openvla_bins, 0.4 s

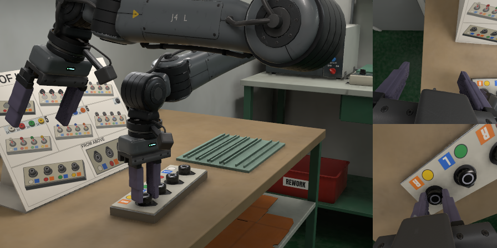R -83 139 1029, -1 97 24, 76 -15 64, 28. L -250 -12 875, -43 84 32, 58 -2 82, 94. Base. Camera 430, 0 -97 -24

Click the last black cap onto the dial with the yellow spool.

128 123 126 128 128 128 3 128 128 128 128 128 128 255 128 128 128
